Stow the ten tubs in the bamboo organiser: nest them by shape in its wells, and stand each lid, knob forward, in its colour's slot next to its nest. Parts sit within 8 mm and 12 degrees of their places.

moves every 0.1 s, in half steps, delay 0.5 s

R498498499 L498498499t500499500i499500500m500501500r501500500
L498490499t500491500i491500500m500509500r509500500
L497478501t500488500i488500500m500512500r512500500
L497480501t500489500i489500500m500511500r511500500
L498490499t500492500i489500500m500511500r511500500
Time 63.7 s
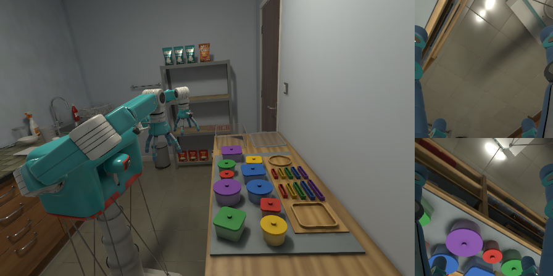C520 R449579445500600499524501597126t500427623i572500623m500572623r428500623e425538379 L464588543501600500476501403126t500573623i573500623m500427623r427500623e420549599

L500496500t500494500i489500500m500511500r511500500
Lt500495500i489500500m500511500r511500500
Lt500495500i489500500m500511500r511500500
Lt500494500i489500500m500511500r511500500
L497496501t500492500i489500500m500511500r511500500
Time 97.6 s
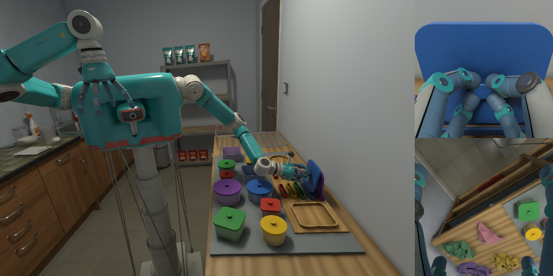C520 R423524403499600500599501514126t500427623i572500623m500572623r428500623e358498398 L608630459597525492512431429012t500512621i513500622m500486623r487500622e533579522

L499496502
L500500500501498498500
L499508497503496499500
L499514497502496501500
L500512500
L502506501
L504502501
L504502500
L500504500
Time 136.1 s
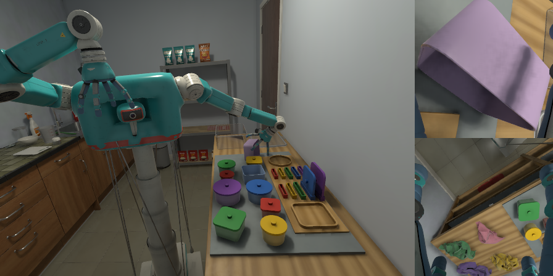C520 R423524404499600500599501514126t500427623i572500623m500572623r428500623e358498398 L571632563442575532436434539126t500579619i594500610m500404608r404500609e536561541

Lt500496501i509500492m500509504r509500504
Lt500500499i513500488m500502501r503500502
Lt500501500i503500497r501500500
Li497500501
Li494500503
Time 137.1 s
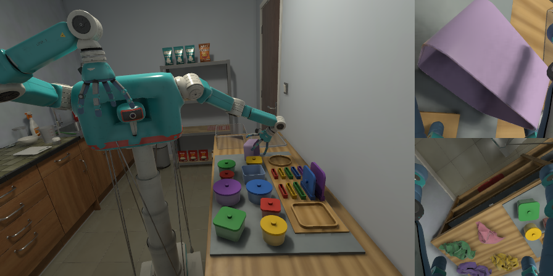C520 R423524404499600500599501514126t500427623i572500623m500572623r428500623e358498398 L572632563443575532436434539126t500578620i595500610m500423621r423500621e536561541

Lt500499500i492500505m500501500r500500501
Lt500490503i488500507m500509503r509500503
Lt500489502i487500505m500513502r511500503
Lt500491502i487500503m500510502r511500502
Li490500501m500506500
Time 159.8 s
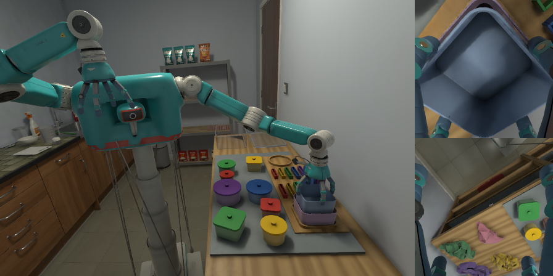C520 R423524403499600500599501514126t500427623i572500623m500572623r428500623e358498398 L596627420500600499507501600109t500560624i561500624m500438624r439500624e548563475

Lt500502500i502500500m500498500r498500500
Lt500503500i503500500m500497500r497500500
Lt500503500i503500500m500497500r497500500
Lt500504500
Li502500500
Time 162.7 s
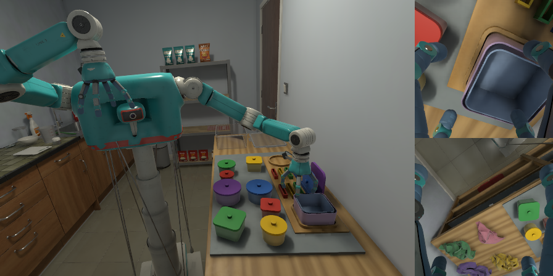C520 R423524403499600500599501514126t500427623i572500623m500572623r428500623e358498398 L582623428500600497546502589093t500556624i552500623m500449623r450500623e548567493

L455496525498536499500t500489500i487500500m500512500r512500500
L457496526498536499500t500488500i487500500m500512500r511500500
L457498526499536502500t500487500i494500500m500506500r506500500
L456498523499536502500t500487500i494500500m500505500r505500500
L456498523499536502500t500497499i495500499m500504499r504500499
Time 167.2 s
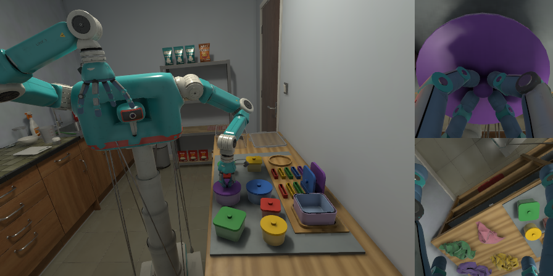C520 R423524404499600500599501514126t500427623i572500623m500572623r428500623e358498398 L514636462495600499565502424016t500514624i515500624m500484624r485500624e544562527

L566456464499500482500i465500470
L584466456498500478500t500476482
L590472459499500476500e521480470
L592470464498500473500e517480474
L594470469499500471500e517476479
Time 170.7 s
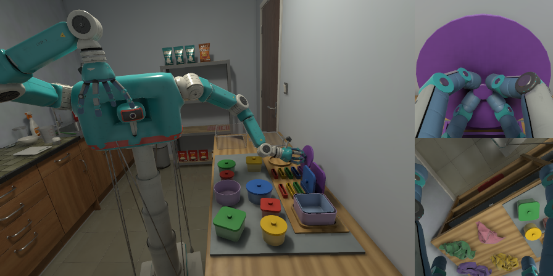C520 R423524403499600500599501514126t500427623i572500623m500572623r428500623e358498398 L621628500597524492511430429012t500512622i513500622m500486622r487500622e540558539

L502504501
L504502500
L503504499
L497506501499500497500
L490510503498500488500
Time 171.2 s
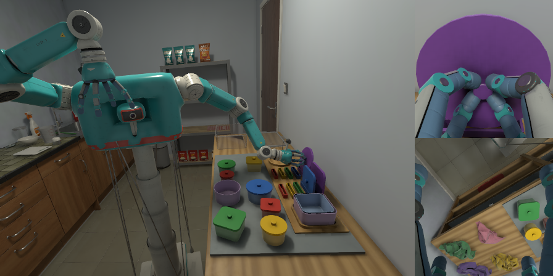C520 R423524403499600500599501514126t500427623i572500623m500572623r428500623e358498398 L621631499597523494512430429012t500512622i513500622m500486622r487500622e539561537

L486514503499500482500
L487516501498500484500
L492514499499500487500
L496508500
L497502501
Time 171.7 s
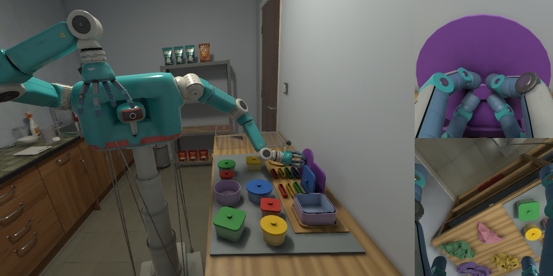C520 R423524403499600500599501514126t500427623i572500623m500572623r428500623e358498398 L620634500598519493509430429012t500512622i513500622m500486622r487500622e537565535

hold
hold
Lt500481487i471499479m500529479r528499480
L496496500t500493497i489500495m500511495r511500495
Lt500501500i501500500m500499500r499500500
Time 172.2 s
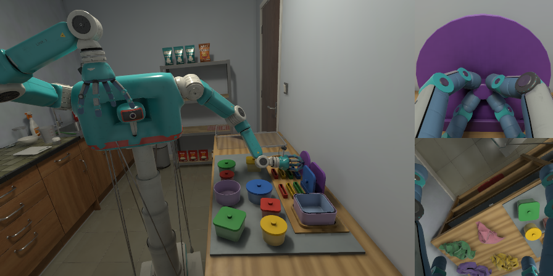C520 R423524403499600500599501514126t500427623i572500623m500572623r428500623e358498398 L619637500599509494502429430012t500512622i513500622m500486622r487500622e534572532

L493496501t500502500i502500500m500498500r498500500
L481496503t500503499i503500499m500498499r498500499
L469492503t500503499i503500499m500497499r497500499
L471472497502500505500t500503500i503500500
L475454492504502512500
L469458481506506522500t500503501i502500501m500499501r498500501
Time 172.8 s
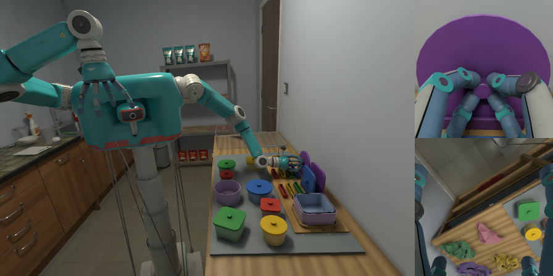C520 R423524403499600500599501514126t500427623i572500623m500572623r428500623e358498398 L618637500599510494502429430016t500513622i514500623m500484623r485500623e534572532

L456476471509508532500t500503501i502500501m500499501r498500501
L451484465510508534500i502500501r498500501
L451488465510508534500t500502501
L451490465509510536500
L451490467509510536500i501500500
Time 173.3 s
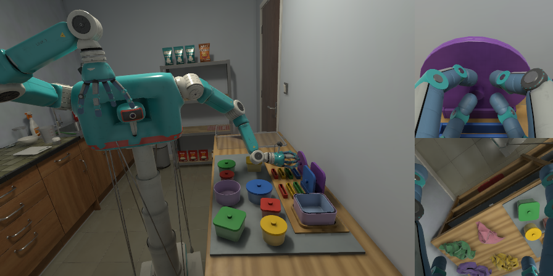C520 R423524404499600500599501514126t500427623i572500623m500572623r428500623e358498398 L609630498598519492508431428023t500517622i518500622m500481622r482500622e536562541

L451490467510508534500
L451490465510508534500
L451492465509508536500
L451494467511508537500e529452471
L451494467511508537500e527458466
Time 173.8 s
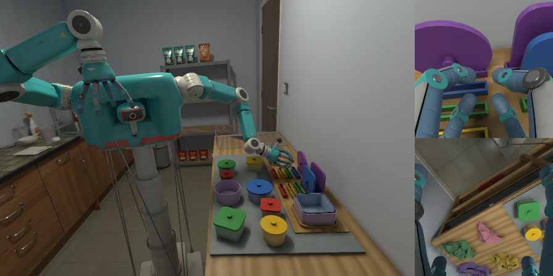C520 R423524403499600500599501514126t500427623i572500623m500572623r428500623e358498398 L597628489587548487521442421027t500520623i520500623m500480623r480500623e541549544

L453494466510508534500
L453494466510508534500
L453496466509508536500
L451496465509508536500
L451498467509508536500
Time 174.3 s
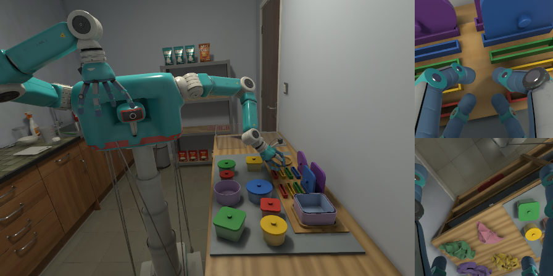C520 R423524403499600500599501514126t500427623i572500623m500572623r428500623e358498398 L582627479565575487530459414027t500520623i520500623m500480623r480500623e549535538

L451498465511508537500
L453500466512508535500
L451500465511508537500
L453502468509508536500
L457504472507506531500
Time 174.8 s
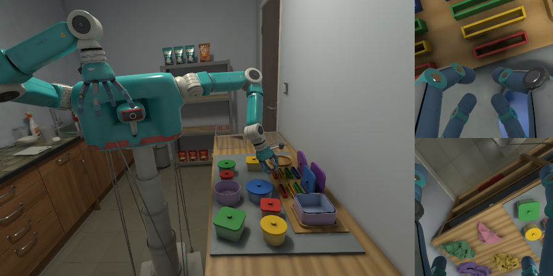C520 R423524403499600500599501514126t500427623i572500623m500572623r428500623e358498398 L568627470536593491533478408027t500520623i520500623m500480623r480500623e556525525

L464508477507506525500
L479504487505504515500
hold
hold
hold
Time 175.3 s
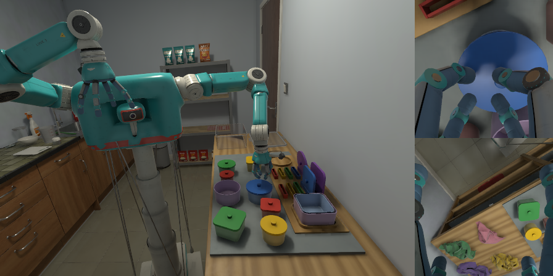C520 R423524403499600500599501514126t500427623i572500623m500572623r428500623e358498398 L555627460504600499529498404027t500520623i520500623m500480623r480500623e559524515

hold
L500520500
L500540500498500499500t500496500i496500500m500504500r504500500
L500538500t500495500i490500500m500505500
L500526500t500495500i495500500m500505500r505500500
L500512500t500495500i495500500m500505500r505500500
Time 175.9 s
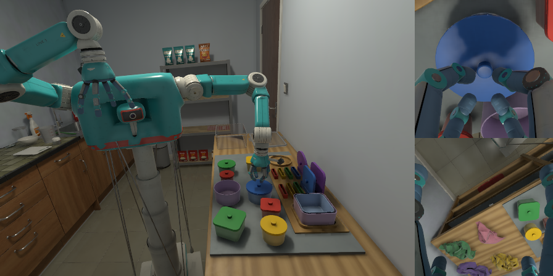C520 R423524403499600500599501514126t500427623i572500623m500572623r428500623e358498398 L551628458495600502527503404027t500520623i520500623m500480623r480500623e559530513

Lt500495500i501500500m500505500r505500500
L499504504t500496498i493500497m500508496r507500497
L499504504t500486491i477500486m500524485r522500486
L499498504t500477483i466500473m500535472r533500473
L502488505t500476482i465500471m500536470r534500471
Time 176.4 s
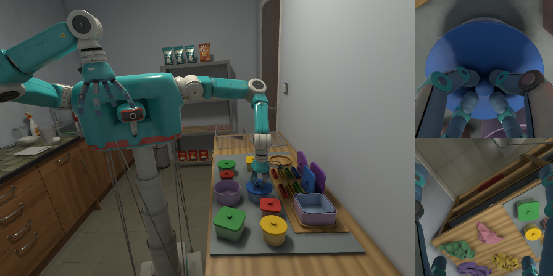C520 R423524404499600500599501514126t500427623i572500623m500572623r428500623e358498398 L551636457495600501527502404018t500515623i514500623m500484623r484500623e558538514

L514468514497496492500t500476482i465500470m500536469r535500470e502466512
L527456524495494481500i464500469m500536468
L539462533492492471500m500537468
L545474538491490468500
L549480539490490466500
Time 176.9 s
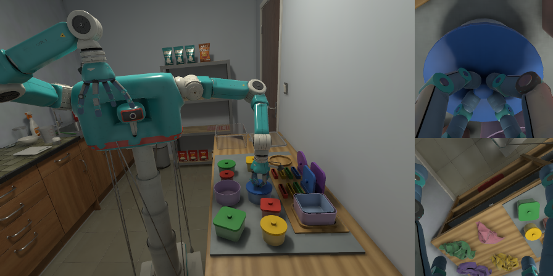C520 R424524403499600500599501514126t500427623i572500623m500572623r428500623e358498398 L551636458495600501527502404013t500512622i513500622m500486623r486500622e558538514

L551480540490492466500e491474527
L551482540490492466500e489488539
L551488540490490466500
L549492539488490465500
L549496539489490463500
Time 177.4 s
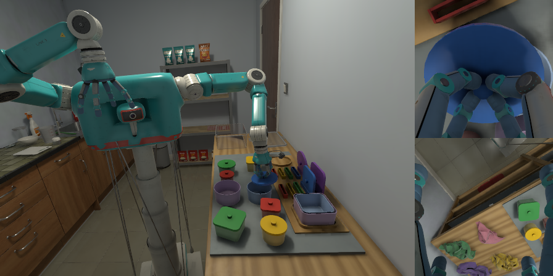C520 R423524403499600500599501514126t500427623i572500623m500572623r428500623e358498398 L559628464514599496532491406012t500512621i513500622m500486623r487500622e558524517

L549498539491490464500
L549500539490490466500
L549500539490492466500
L551500540491492464500
L552502538491490464500
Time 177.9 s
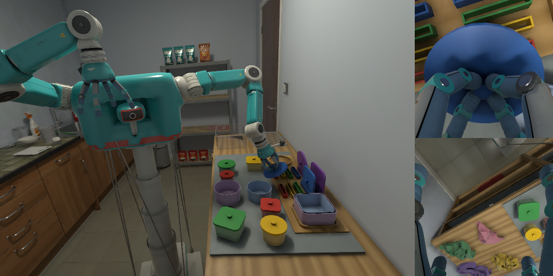C520 R423524403499600500599501514126t500427623i572500623m500572623r428500623e358498398 L575625476548587489534469411012t500512621i513500622m500486623r487500622e554524531

L550502537490490466500e466558531
L550504537490490466500e463560528
L550504537490492466500
L550506537491492464500
L549508535490490466500
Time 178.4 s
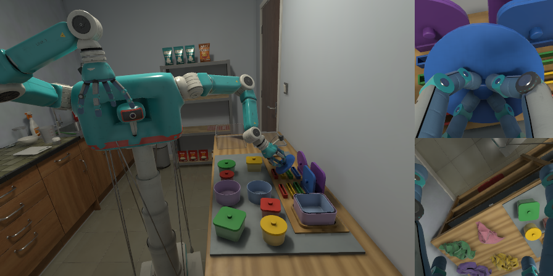C520 R423524403499600500599501514126t500427623i572500623m500572623r428500623e358498398 L589625485572568487530452417012t500512621i513500622m500486623r487500622e548534540

L540518529492492471500
L530526523494496478500
L516518513496498488500
hold
hold
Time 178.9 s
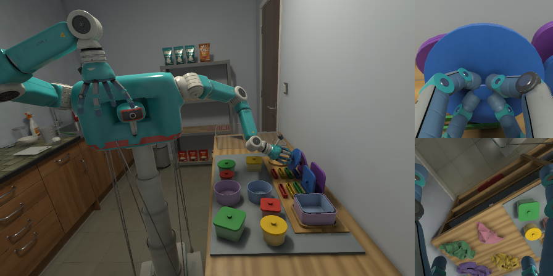C520 R423524404499600500599501514126t500427623i572500623m500572623r428500623e358498398 L603626495591539490519436425012t500512621i513500622m500486623r487500622e539550546

hold
L501506498501496503500
L501514496501492503500
L501512498
L501508503
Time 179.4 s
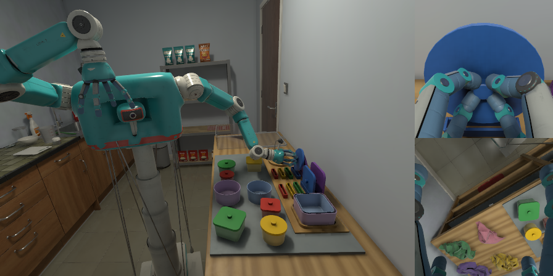C520 R423524403499600500599501514126t500427623i572500623m500572623r428500623e358498398 L611630500597523492511430429012t500512621i513500622m500486623r487500622e535561543

L504504501
L504502500t500477484i464499469m501537468r534499471
L503504499i464499469m501537468r534499471
L497506501501500498500i464499469m501537468r534499471
L493510501500500489500i464499469m501537468r534499471
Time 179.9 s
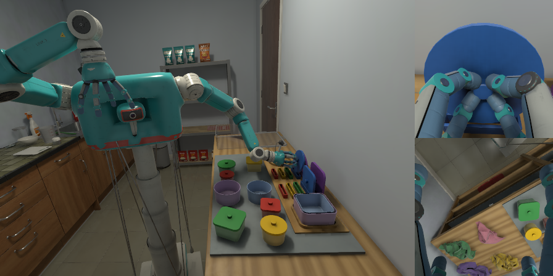C520 R424524403499600500599501514126t500427623i572500623m500572623r428500623e358498398 L611633500597524496514431429012t500512621i513500622m500486623r487500622e534563542

L488516502499500482500i464499469m501537468r534499471
L488518502499500482500i464499469m501537468r534499471
L492514499499500487500i464499469m501537468r534499471
L494508498i464499468m501537467r534499471
Li464499468m501537467r534499471
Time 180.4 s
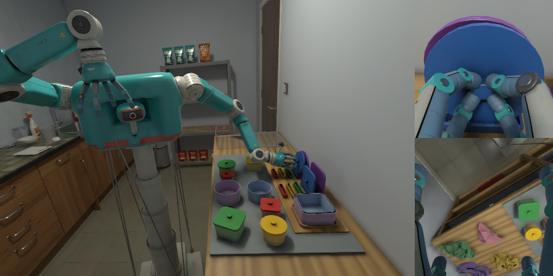C520 R423524403499600500599501514126t500427623i572500623m500572623r428500623e358498398 L611635500597523496513431429012t500512621i513500622m500486623r487500622e534565540

L499498502i464499468m502537467r534499471
Li464499468m502537467r534498471
Lt500482488i471499478m501530477r528499480
Lt500494497i489499494m501512494r511499495
L497496501t500501500i501500500m500499500r499500500
